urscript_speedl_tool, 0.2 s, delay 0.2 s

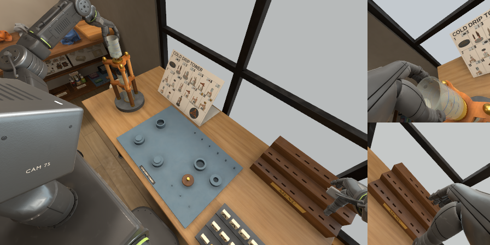R 426 484 129, 0 100 0, 66 0 75, 81, tips 13 -10 103, 18 89 104, 3 90 105, -11 90 102, -24 88 86. L -333 407 813, -1 100 0, -42 0 -91, 51, tips 13 -8 105, 20 -71 105, 5 -71 105, -8 -35 47, -18 -35 43. Base. Camera 820, 2 78 62, 100 -3 0

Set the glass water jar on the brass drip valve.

speedl(in_tool([0.000, 0.000, 0.000, 0.00, 0.00, 0.00]), a=5) # right
rq_move(0) # right
set_thumb([0.000, 0.000, 0.000]) # right
set_index([0.000, 0.000, 0.000]) # right
set_middle([0.000, 0.000, 0.000]) # right
set_ring([0.000, 0.000, 0.000]) # right
set_little([0.000, 0.000, 0.000]) # right
speedl(in_tool([-0.002, -0.002, 0.025, 0.00, 0.00, 0.00]), a=5) # left
rq_move(140) # left
set_thumb([0.000, 0.000, 0.000]) # left
set_index([0.000, 0.000, 0.000]) # left
set_middle([0.000, 0.000, 0.000]) # left
set_ring([0.000, 0.000, 0.000]) # left
set_little([0.000, 0.000, 0.000]) # left
set_base([0.000, 0.000, 0.00])
